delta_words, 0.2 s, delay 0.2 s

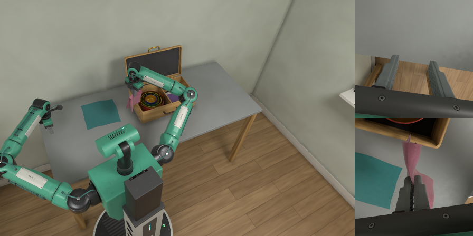R -154 1228 1269, -1 100 1, 80 2 -60, 3. L -643 1355 1036, 0 100 0, 48 0 -88, 47. Base. Camera 2293, 8 75 66, 99 -11 0

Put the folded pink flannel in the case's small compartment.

R right 75 up 1 away 40 cw 9 close 2 L right 30 down 4 away 45 cw 1 B500500500
